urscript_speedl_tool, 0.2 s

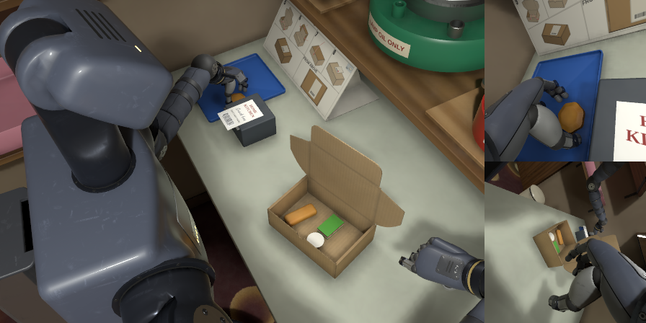R 270 887 413, 10 90 42, -88 -12 46, 47, tips 15 5 124, 15 89 125, 6 44 74, -10 41 66, -22 39 60. L -122 1041 1103, 3 100 -2, -46 0 -89, 68, tips 15 -5 124, 23 -88 125, 6 -89 126, -10 -40 66, -21 -39 59. Base. Camera 1064, -8 78 62, 100 10 0

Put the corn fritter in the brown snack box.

speedl(in_tool([0.000, 0.000, 0.000, 0.00, 0.00, 0.00]), a=5) # right
rq_move(132) # right
set_thumb([0.000, 0.000, 0.000]) # right
set_index([0.000, 0.000, 0.000]) # right
set_middle([0.000, 0.000, 0.000]) # right
set_ring([0.000, 0.000, 0.000]) # right
set_little([0.000, 0.000, 0.000]) # right
speedl(in_tool([-0.002, -0.002, 0.031, 0.00, 0.00, 0.00]), a=5) # left
rq_move(72) # left
set_thumb([0.000, 0.000, 0.000]) # left
set_index([0.000, 0.000, 0.000]) # left
set_middle([0.000, 0.000, 0.000]) # left
set_ring([0.000, 0.000, 0.000]) # left
set_little([0.000, 0.000, 0.000]) # left
set_base([0.000, 0.000, 0.00])
